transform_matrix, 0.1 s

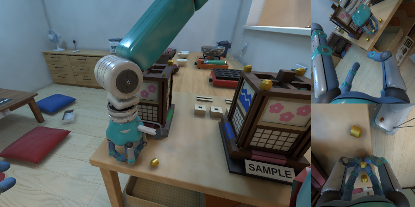R 376 -168 15, 0 0 -100, 34 94 0, 13, tips 0 -13 123, 13 0 123, 0 13 124, -13 0 123. L 403 37 105, 17 -91 -37, -98 -19 0, 28, tips 0 21 123, 95 0 110, 0 -21 123, -92 0 112. Base. Head -41 30. Camera 145 -59 313, 66 -57 -50, -65 -76 0
right matrix: -0.939 0.344 -0.001 0.376 0.344 0.939 0.002 -0.168 0.002 0.002 -1.000 0.015; gripper: 0.013; thumb: 0.000 -0.013 0.123; index: 0.013 0.000 0.123; middle: 0.000 0.013 0.124; ring: -0.013 0.000 0.123
left matrix: 0.071 -0.983 0.172 0.403 -0.365 -0.186 -0.912 0.037 0.928 0.002 -0.371 0.105; gripper: 0.028; thumb: 0.000 0.021 0.123; index: 0.095 0.000 0.110; middle: 0.000 -0.021 0.123; ring: -0.092 0.000 0.112
base: 0.000 0.000 0.000
head: -0.711 0.522

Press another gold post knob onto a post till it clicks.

right matrix: -0.939 0.344 -0.001 0.376 0.344 0.939 0.002 -0.168 0.002 0.002 -1.000 0.014; gripper: 0.000; thumb: 0.000 0.002 0.114; index: -0.009 0.000 0.109; middle: 0.000 -0.011 0.108; ring: 0.009 0.000 0.109
left matrix: 0.074 -0.982 0.172 0.403 -0.365 -0.187 -0.912 0.037 0.928 0.005 -0.373 0.105; index: 0.097 0.000 0.108; ring: -0.095 0.000 0.109
